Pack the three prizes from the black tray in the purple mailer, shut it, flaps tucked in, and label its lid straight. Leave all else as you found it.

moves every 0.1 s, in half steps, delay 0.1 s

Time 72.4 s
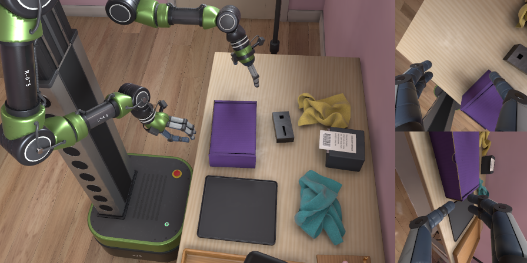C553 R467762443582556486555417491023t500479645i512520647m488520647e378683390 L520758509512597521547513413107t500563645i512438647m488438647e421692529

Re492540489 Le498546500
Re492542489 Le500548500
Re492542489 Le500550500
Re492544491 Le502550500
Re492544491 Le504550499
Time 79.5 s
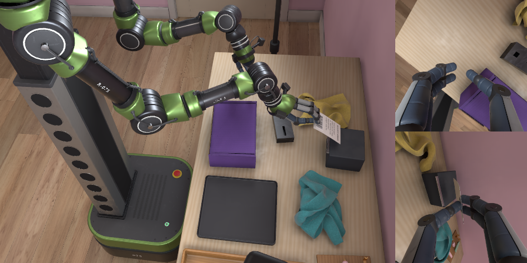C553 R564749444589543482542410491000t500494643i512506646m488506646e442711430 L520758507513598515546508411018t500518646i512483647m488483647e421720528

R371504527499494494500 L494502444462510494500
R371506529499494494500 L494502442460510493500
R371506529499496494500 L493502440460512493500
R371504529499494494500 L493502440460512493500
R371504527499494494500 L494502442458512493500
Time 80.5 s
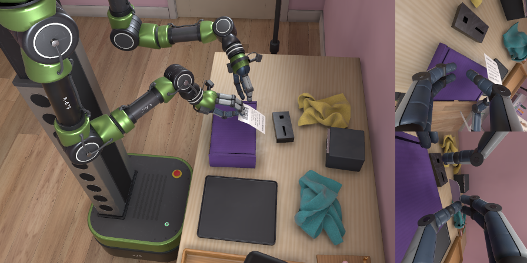C553 R507751458593536489535407496000t500494643i512506646m488506646e395719413 L518759480519587455529451418018t500518646i512483647m488483647e416720529

R441502512501498496500 L497500474481504497500
R469500508
hold
R496500501
hold
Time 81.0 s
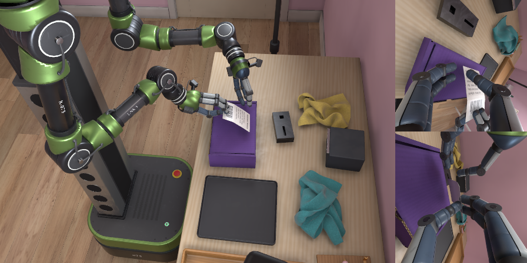C553 R497751460594534490534406496000t500494643i512506646m488506646e389717405 L518759475519582446527442423018t500518646i512483647m488483647e417720529

hold
R498508500 L497500494
R498524502498500500500 L498502488
R496536503 L497502484
R496542501 L499502482500502500500
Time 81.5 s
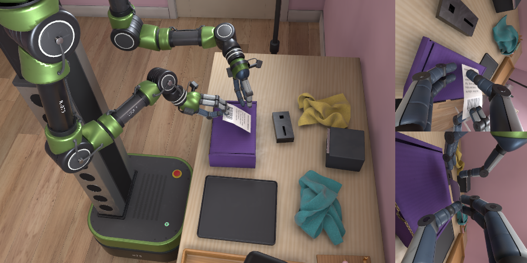C553 R497754460594534490534406496000t500494643i512506646m488506646e389718405 L517760474519582446527442423018t500518646i512483647m488483647e417720529

R490542502501500508500 L497504470
R484538501502500520500 L496510452
R482534501504500532500 L491516439
R484532501503500538500 L490520433
R490522502504500534500 L489524441
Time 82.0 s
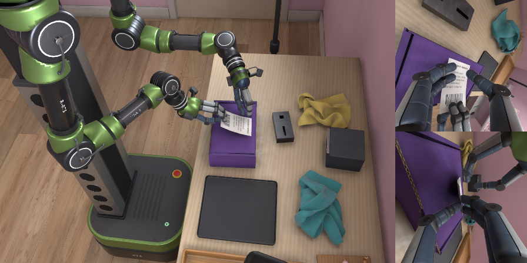C553 R495763461588546490546411495000t500494643i512506646m488506646e390718406 L517762465518582446526443422018t500518646i512483647m488483647e418720529

R494512501 L490528453
L493530471
R498500500 L493530485
L497520494
L498512500
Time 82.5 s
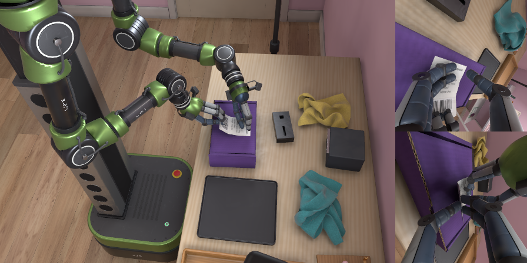C553 R494766461582556491556417494000t500494643i512506646m488506646e392718409 L515768457518582445526442423016t500518646i512484646m488485646e420720529

L498508500
Li500496502m500496502
Li500495502m500495502
Rt500508496 Lm500494502
Rt500504499i500494498m500495498 L498508498i500494502m500493502
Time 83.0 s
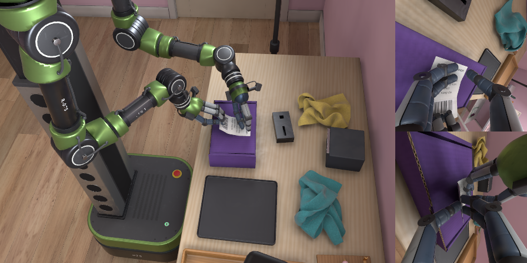C553 R494766461582556491556417494000t500494643i512506646m488506646e392718409 L515769457518582445526442423014t500518646i512486645m488487645e420720529

Rt500499500i500501500m500501500 L498512498i500493502
Rt500498500i500502500m500502500 L498516498m500492503
R500500500t500497500i500503500m500503500 L498518498i500492503m500491503
Rt500496500i500504500m500504500 L498520498i500491504
Rt500492500i500509500m500508500 Li500489504m500489504
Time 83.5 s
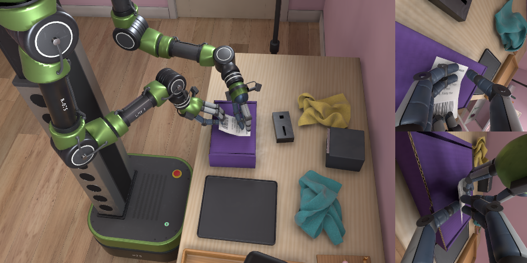C553 R494766461582556491556417494000t500491644i512508646m488508646e392718409 L515769457519582446526442423014t500518646i512487645m488487645e420720529

R502500500t500490501 Li500488504m500488504
Rt500490502m500506501 Li500486505m500487505
Rt500492502 Li500485505m500486505
Rt500494502m500502501 Li500484505m500485505
Li500483505m500484505
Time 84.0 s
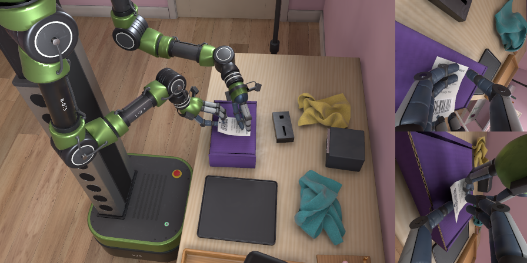C553 R494766461582556491556417494020t500479646i512516646m488516647e392718409 L515769457519582446526442422013t500518646i512488645m488487645e420720529

Rt500498500i500501501m500501500 Li500482505m500483505
Rt500500499 Lm500482505
Rt500502499 Li500481506m500481505
Li500480506m500481505
Rt500503500 Li500479506m500480505
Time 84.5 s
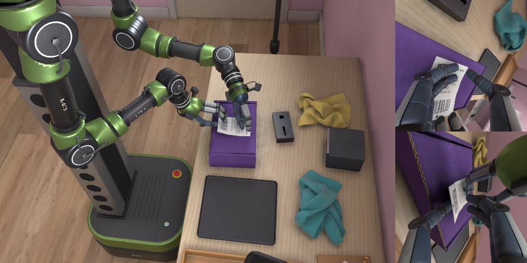C553 R494766461582556491556417494023t500477646i512517647m488517647e392718409 L515769457519582445526442423014t500518646i512487645m488486646e420720529

Rt500503500 Li500479505
Rt500503500 Li500479505m500480504
Li500478505m500480504
R500500500 Lm500479504
R498498500t500501500 Li500477505m500479504
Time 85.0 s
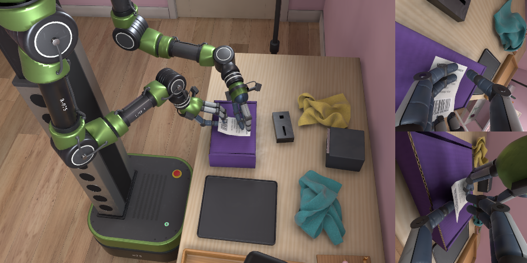C553 R494766461582556491556417494019t500481645i512517647m488517647e392718409 L515769456519582445526442423015t500518646i512486646m488485646e420720529

R496498499 L498522500m500478504
R494496499 Li500476505
R492496499 Lm500478504
R490496500
R488496500t500501499 Li500476505m500478504
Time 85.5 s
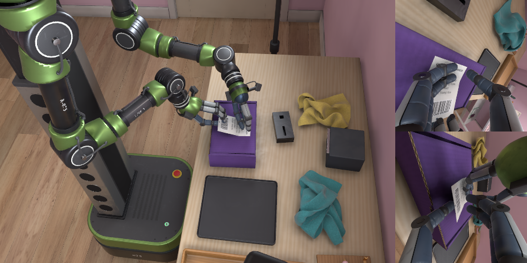C553 R493765461583556491555417494019t500481646i512517647m488517647e392718409 L515769456519582445526442423016t500518646i512485646m488484646e420720529

R488496500 Li500475505
R486494500 Lm500477504
R484494501
R482494501 Li500474505
R480494502t500502498
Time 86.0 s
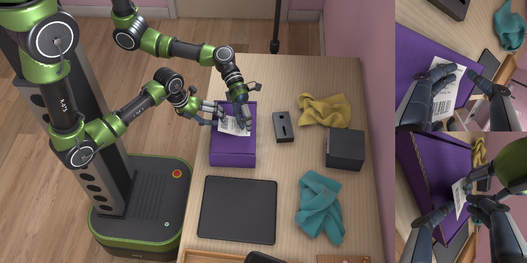C553 R492765461583555491555417494020t500480646i512517647m488517647e391718408 L515769456519582445526442423017t500518646i512485646m488484646e420720529

R478492502 Lm500477504
R478492502 Li500474504
R486492502t500501500 Lm500477504
Rt500500501 Li500474504
Li500474504
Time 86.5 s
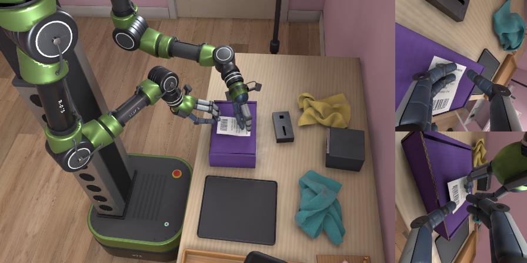C553 R488763461583556491555417494018t500482645i512517647m488517647e390718406 L515768456519581445526442423018t500518646i512484646m488483647e420720529

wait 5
R504502501 Li500473504
hold
hold
hold
R478484500t500496500i500504500m500504500 L496506503
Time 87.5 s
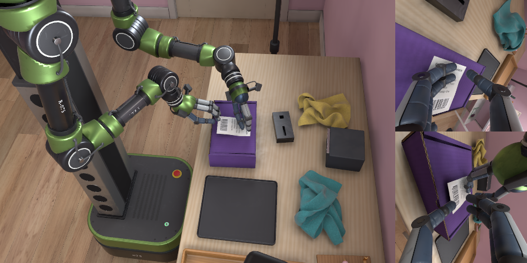C553 R488763461582556491556417494018t500482646i512517647m488517647e390718406 L515768456519581445526442423018t500518646i512483646m488483647e420720529

R452466494t500489500i500511500m500511500 L492492503
R426450474 L467488506i500474504
R412442453 L439496511i500480503m500484502
R407442433 L437514509i500486502m500491501
R412444426 L452532506i500491501m500496501
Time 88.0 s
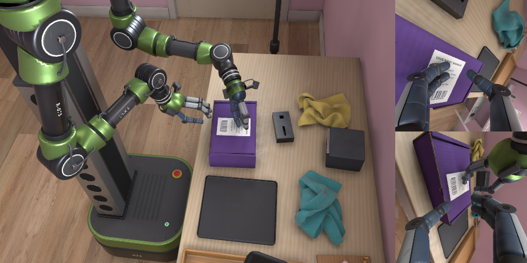C553 R478756458582556491556417494038t500472646i512527647m488527647e385715397 L512766457519582446526442422031t500518646i512470649m488470649e416720530

R427454434 L474538503i500494501m500498501
R448466448 L484540501i500494501m500499501
R472480468 L491534497i500493502m500497501
R489492486 L493528495i500491503m500496502
L493508493i500490503m500494502
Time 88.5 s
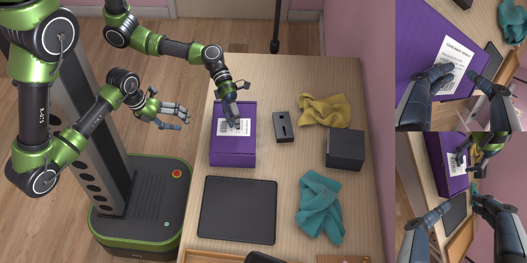C553 R462746445582556491556417494040t500471646i512528647m488528647e375706380 L506768458520582446525443422020t500518646i512480647m488481647e412719532

L489490494
L465484496i500489503m500493502
L441488502i500492503m500496501
L440508507i500497501m500504499
L459524507i500501500m500507498
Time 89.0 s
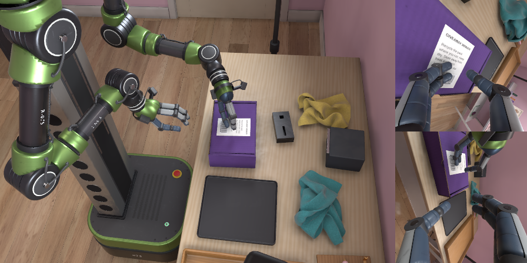C553 R462746444582556491556417494040t500471646i512528647m488528647e374706379 L501767458518582446526443422026t500518646i512474649m488476649e407719534

L480530504i500502499
L492528501i500499500
L498522498i500496502
L498518498i500493503
hold
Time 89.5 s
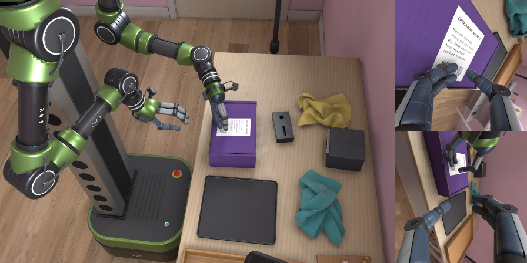C553 R462746445582556491556417494040t500471646i512528647m488528647e375706379 L496770459519582446526442422015t500518646i512486645m488486645e403718536

L499514496i500489504m500495502
Li500488504m500494502
Li500487504m500493503
Li500486505
Li500485505m500492503
Li500484505m500491503
Lm500491503
R500500498 Li500483505m500490503
Li500482505
Lm500489504
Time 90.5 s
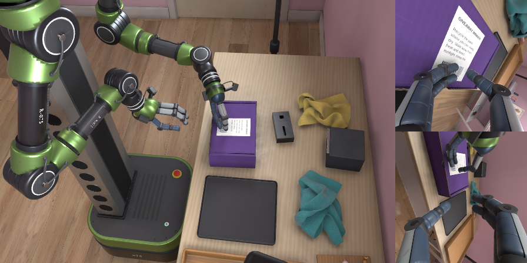C553 R461746444582556491556417494040t500471646i512528647m488528647e374706379 L496770459519582446526443422015t500518646i512487646m488486646e404718536

Li500481505
Lm500488504
Li500480504
L500504498t500508500i500471503m500479503
L498482498t500516500i500460501m500468501
L500456510i500458499m500466500
L500436533i500463497m500471498
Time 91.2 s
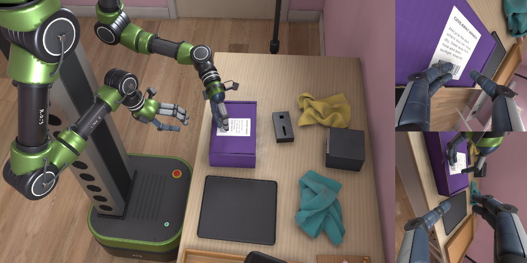C553 R462746444582556491556417494040t500471646i512528647m488528647e374705379 L496767458519582446526443422040t500528646i512471648m488470648e404718536

L504424558i500475496m500490498
L508420580i500506500m500509500
L510424592i500521502m500515501
L509428598i500523502
L508436590i500516501m500508500
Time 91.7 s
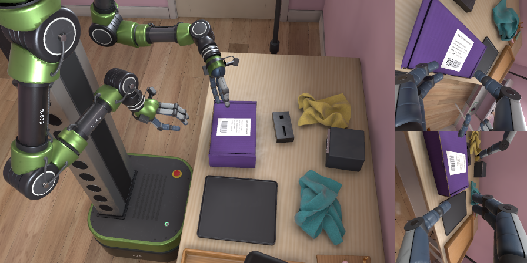C553 R462746444582556491556417494040t500471646i512528647m488528647e374705379 L498751473519582445526442423058t500534646i512455647m488462647e398717533

L507448574i500508500
L505464550
L503482526
L500494510
hold
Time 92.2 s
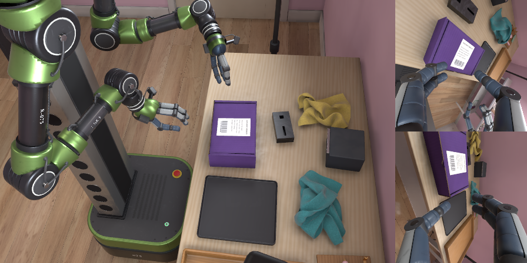C553 R462746444582556491556417494040t500471646i512528647m488528647e374705379 L499742486518582445526442423050t500534646i512467647m488467647e399717528

hold
hold
hold
hold
hold
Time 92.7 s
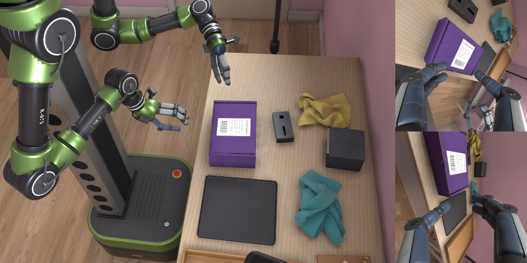C553 R462746444582556491556417494040t500471646i512528647m488528647e374705379 L499742486518582445526442423050t500534646i512467647m488467647e399717528

hold
hold
hold
hold
hold
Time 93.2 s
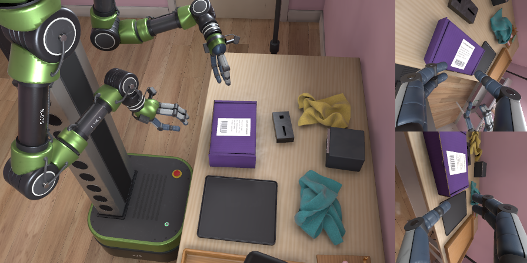C553 R462746444582556491556417494040t500471646i512528647m488528647e374705379 L499742486518582445526442422050t500534646i512467647m488467647e399717528

done
